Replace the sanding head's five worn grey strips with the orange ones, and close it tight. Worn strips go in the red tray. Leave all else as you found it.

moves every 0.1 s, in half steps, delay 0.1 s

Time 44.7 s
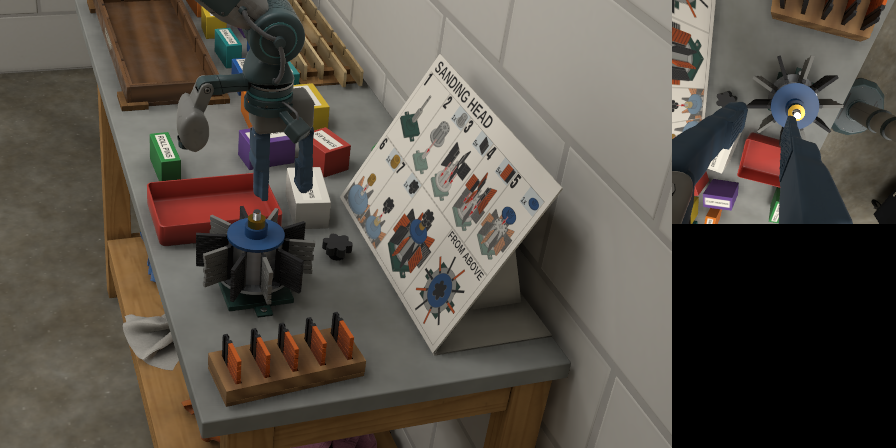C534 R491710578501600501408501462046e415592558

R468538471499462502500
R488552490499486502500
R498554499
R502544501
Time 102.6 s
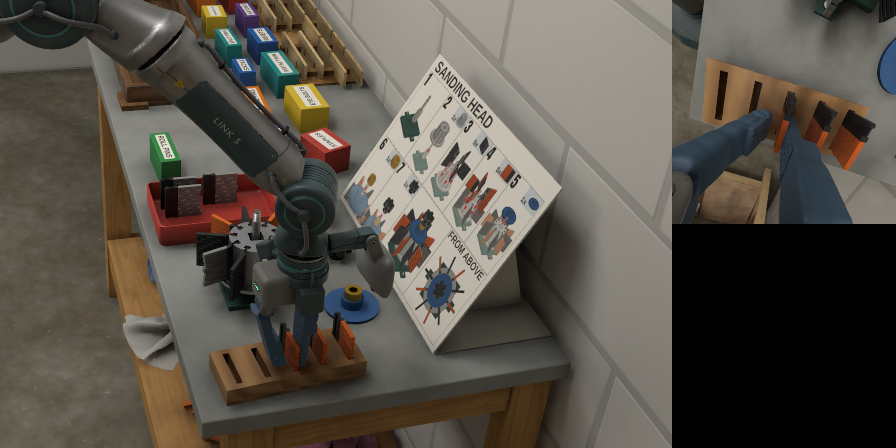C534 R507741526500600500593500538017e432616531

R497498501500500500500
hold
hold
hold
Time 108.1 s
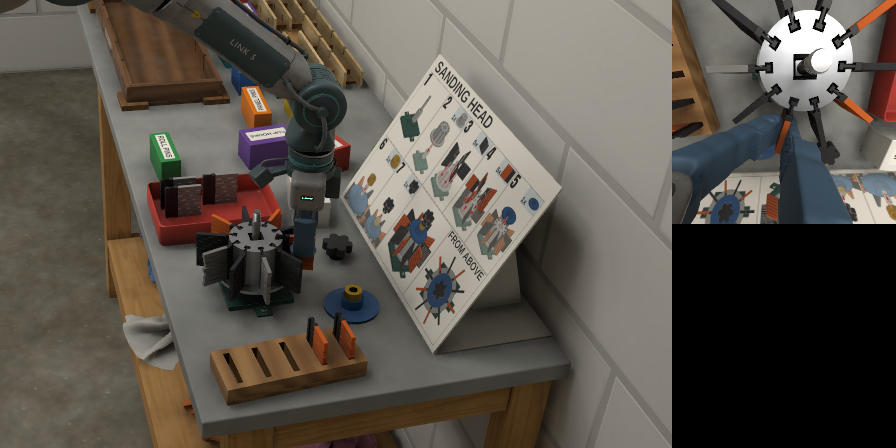C534 R508733575500600500503500600004e430615558

R498502498500500500500
hold
hold
hold
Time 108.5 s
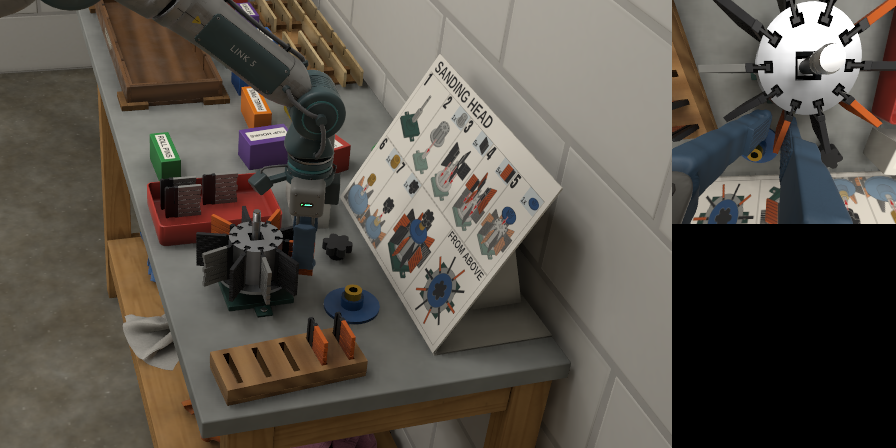C534 R508735575500600500503500600017e430616558

R496476504
R496456506
R496436506
R496430498500506500500
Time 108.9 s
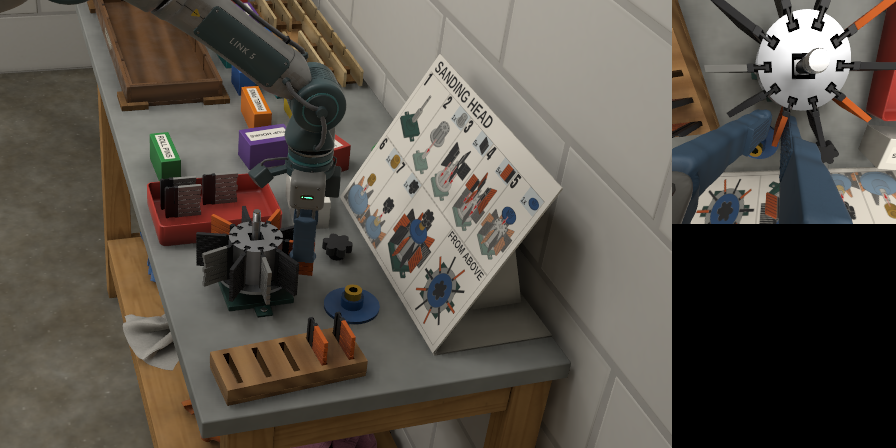C534 R508731576500600500503500600017e429613558

R490432484500528500500
R481442471500556500500
R471462459500582500500
R468478452500596500500
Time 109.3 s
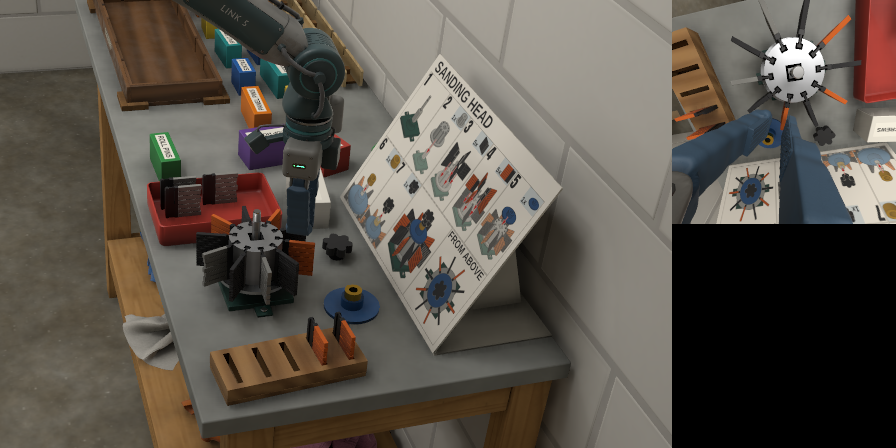C534 R506718573500600500523500597017e425604556

R467488447500604500500
R466494448500602500500
R471512456500588500500
R477534467500570500500
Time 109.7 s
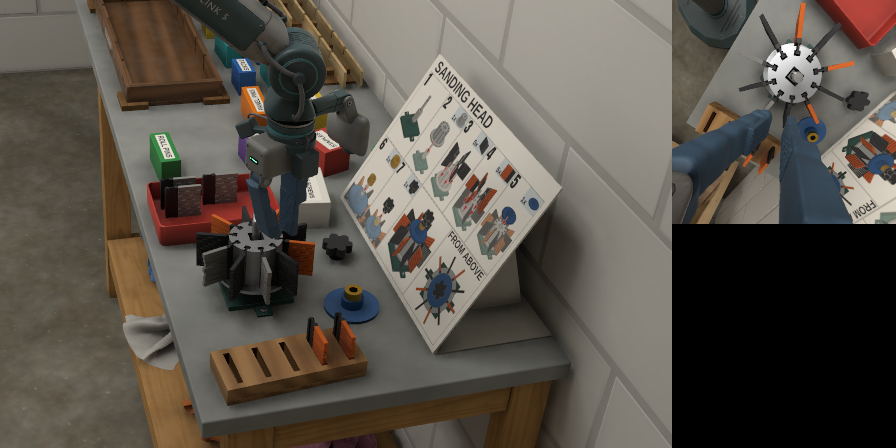C534 R500715563500600500582500558017e421596550

R487552482500540500500
R492556493500514500500
R494554498
R494550500
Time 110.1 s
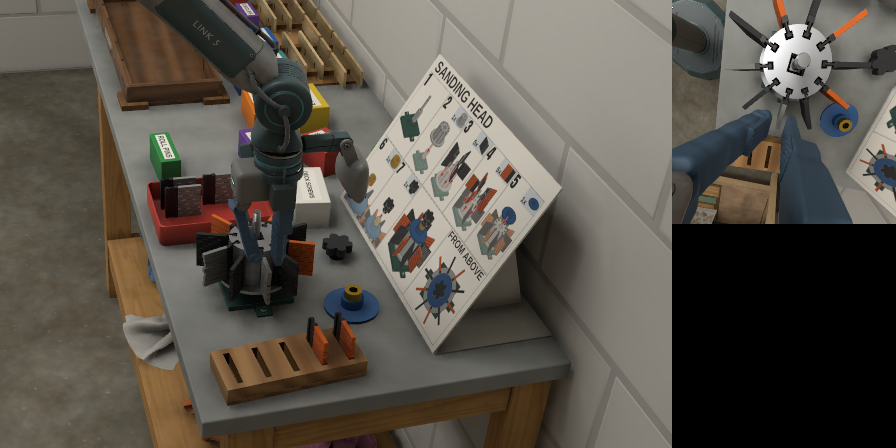C534 R497725558500600500596500527017e423599548

R494540500
R494528500500500500483
R496514501
hold
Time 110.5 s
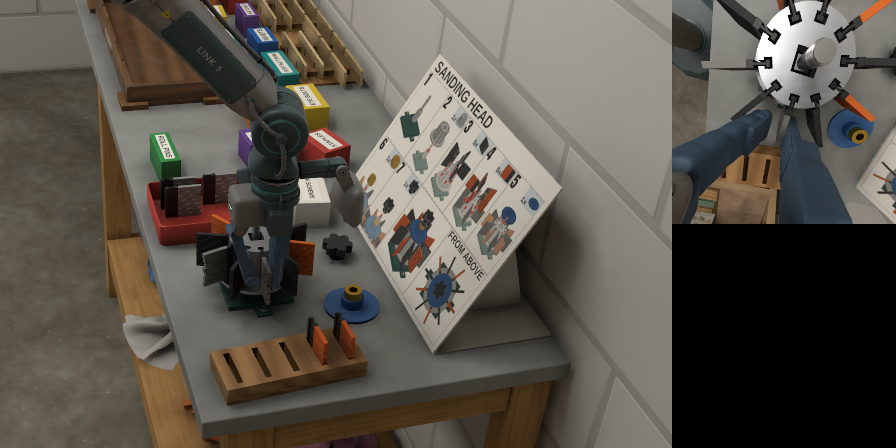C534 R496734558500600500596500528017e426604549

hold
hold
hold
hold
hold
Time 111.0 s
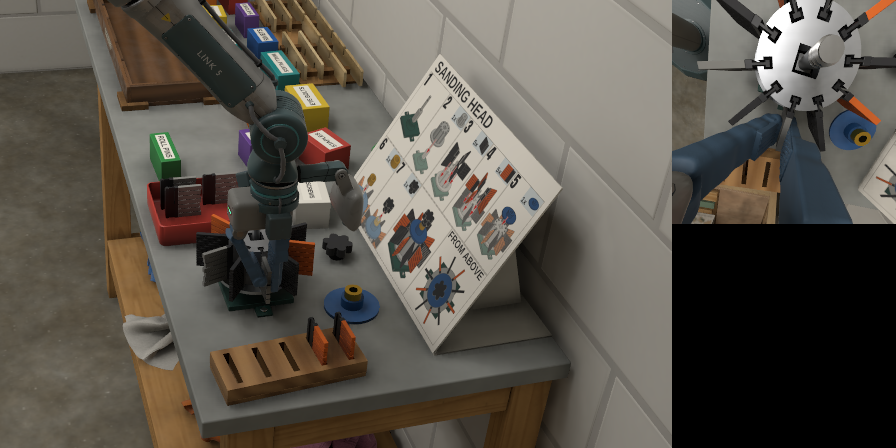C534 R496735558500600500596500528004e426604549

R498476499
R498454499
R496438499
R496436501
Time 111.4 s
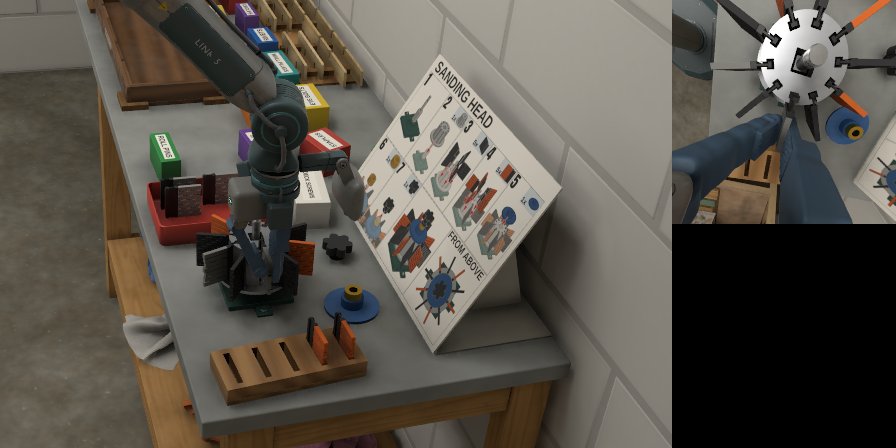C534 R496729558500600500596500528004e424602549

R498434501
R498434501
R498434501
R496434501
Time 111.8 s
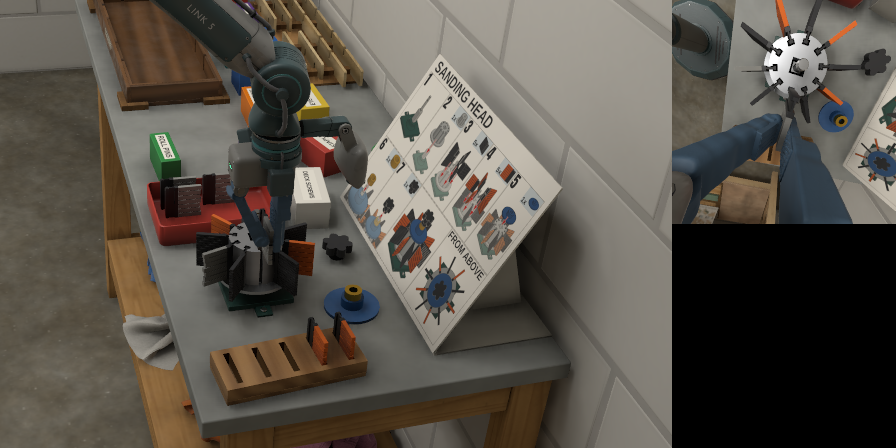C534 R496716558500600500596500528004e420594548

R498432499
R497434503500498500500
R492442521500486500500
R485452542500472500500
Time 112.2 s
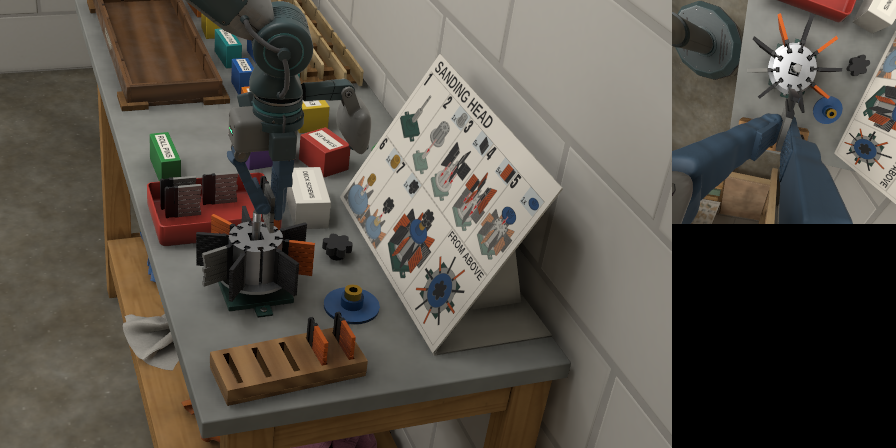C534 R496702558500600501596500529004e415588547

R478482571498454499500
R475512593500440500500
R471530604499434502500
R470530603500432500500
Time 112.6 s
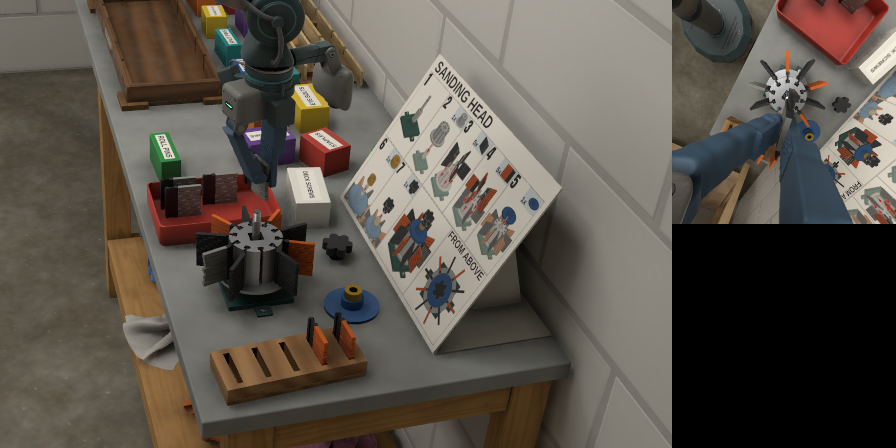C534 R492701574500600500579500561004e411586554

R471528602500432500500
R471528600503432500500
R472530601503432501500
R473528601503432501500
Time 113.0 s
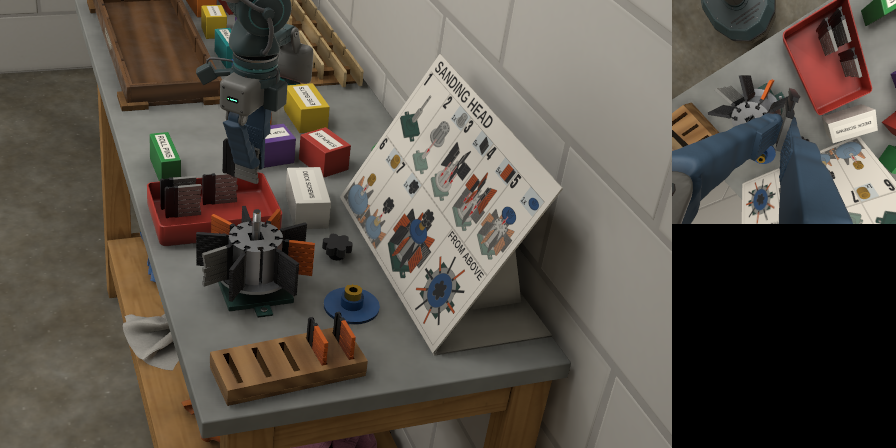C534 R486708595500600500540500592004e411589565

R471528602500432500500
R471528601500434500500
R473536593502438500500
R480540577502448500500
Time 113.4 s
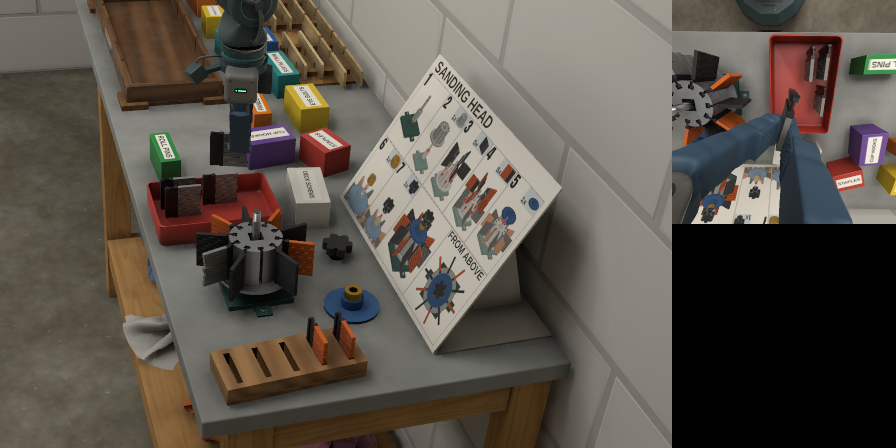C534 R481714617500600499492501600004e411595577

R487544549502466500500
R493540521502484500500
R497524503
R499506497
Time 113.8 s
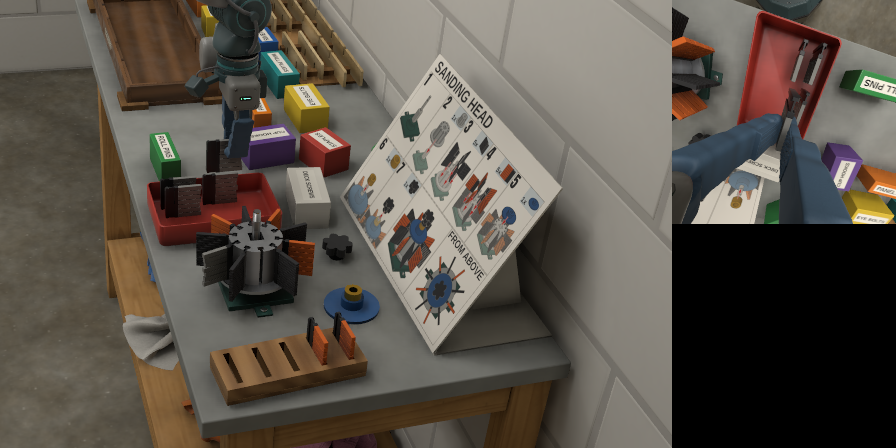C534 R478724626500600500471500596004e412602584

hold
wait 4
R499498496
hold
hold
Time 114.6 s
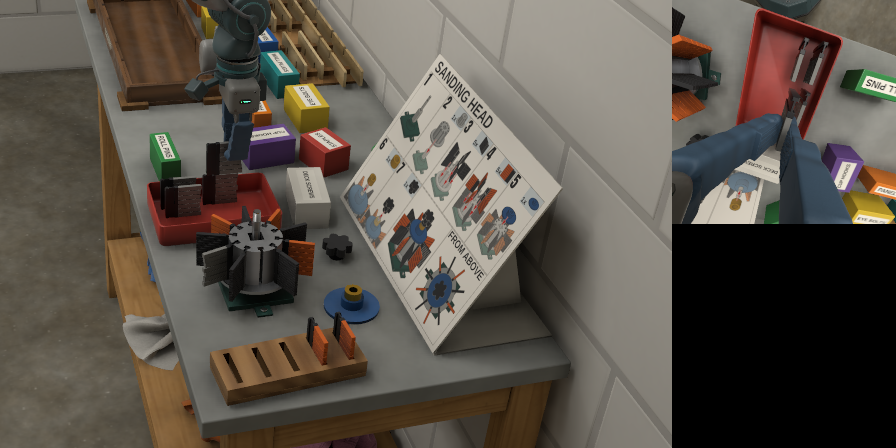C534 R478724626500600500471500596004e412602584

hold
R499512497
R499530497
R499548497
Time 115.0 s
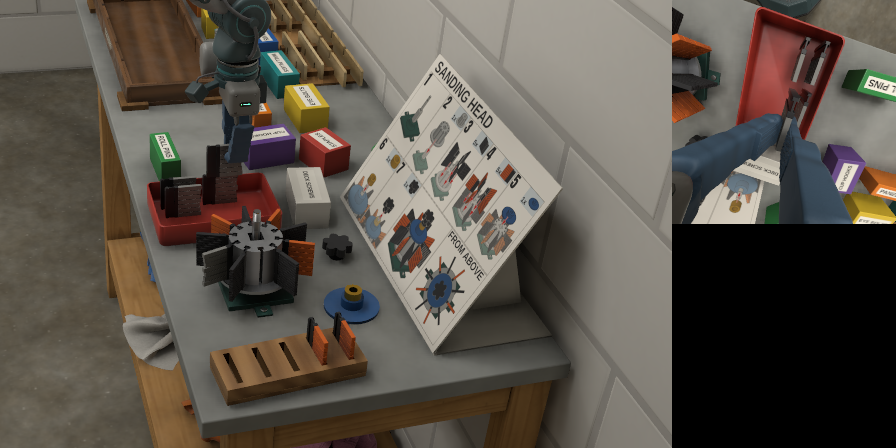C534 R478726626500600500471500596004e413603584

R499554497
R499556497
R499552497
R499540497
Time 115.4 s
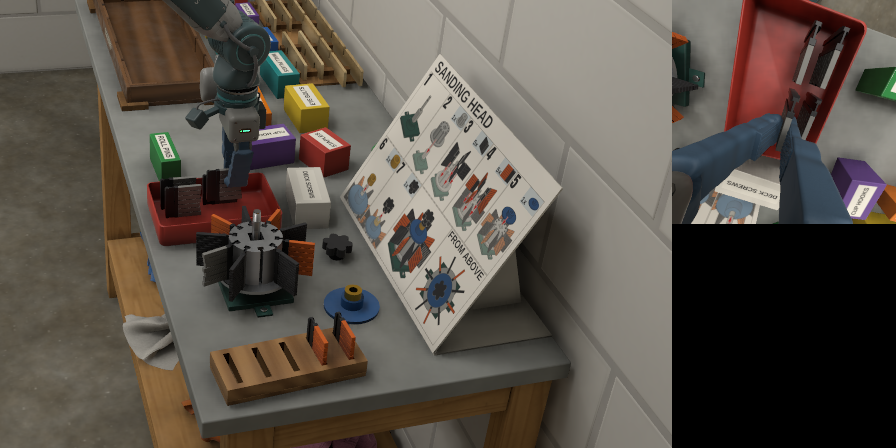C534 R478738626500600500471500596004e416610586

R499524497501500498511
R499508497
hold
hold
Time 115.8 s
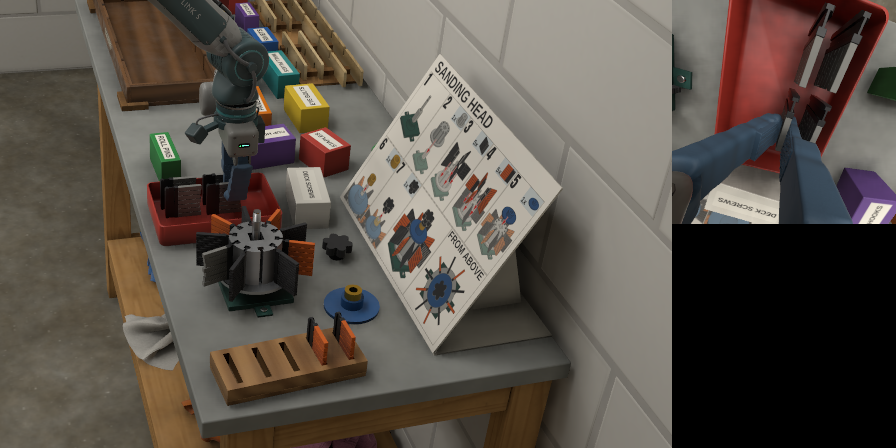C534 R478743626500600500471500596011e417614587

hold
hold
R497476501
R497454503
R495434503
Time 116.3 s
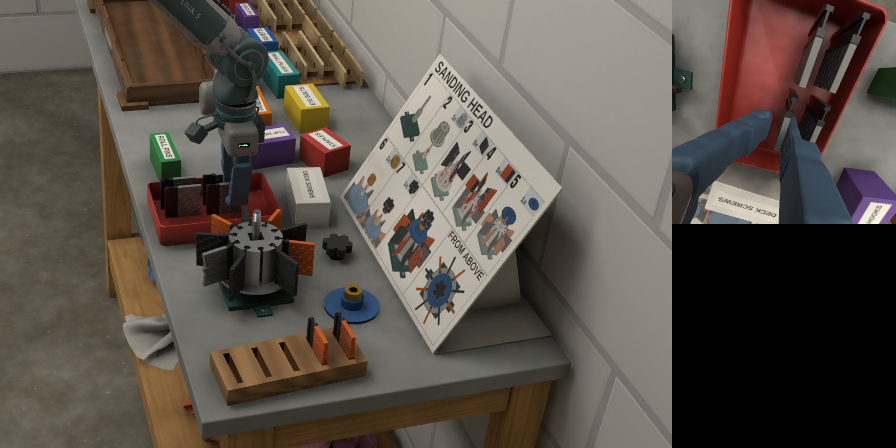C534 R478742626500600500471500596017e417613587

R497428497
R502422494500502500500
R509424484499506502500
R525444458499520502500
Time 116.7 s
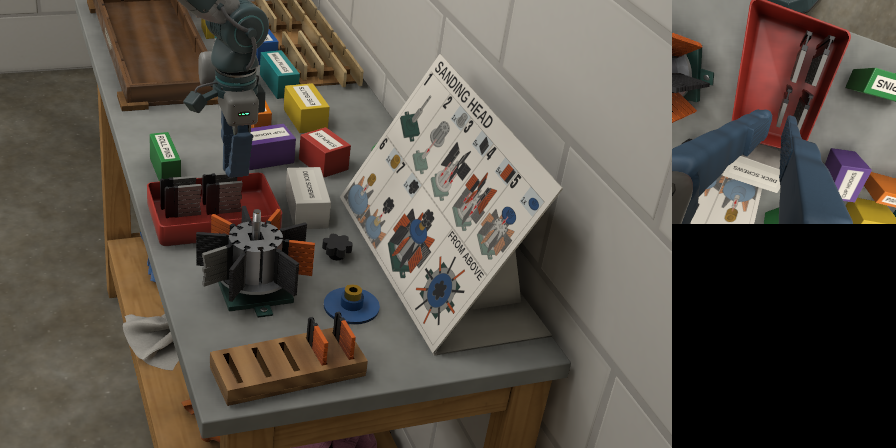C534 R478727626501600500471500596017e413604585

R545466430500532500500
R560486412500540500500
R563494407500544500500
R563500408500546500500
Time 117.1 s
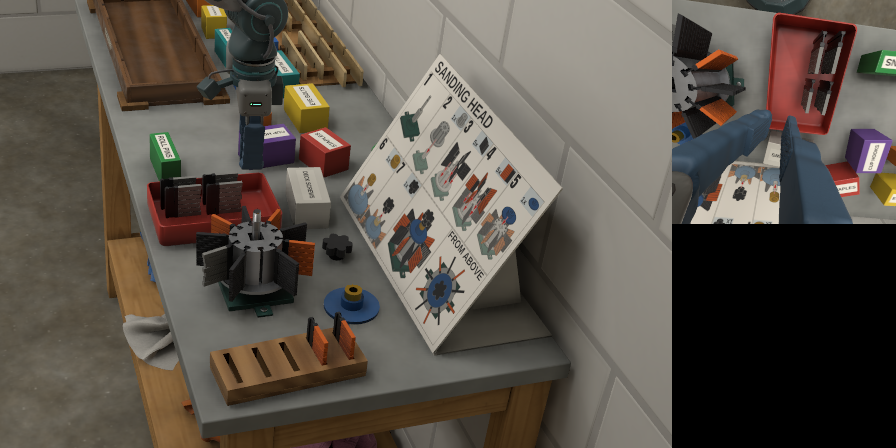C534 R487719614500600500491500600017e415601577

R563498407500546500500
R561498403500546500500
R557498402500544498500
R549498399500544498500
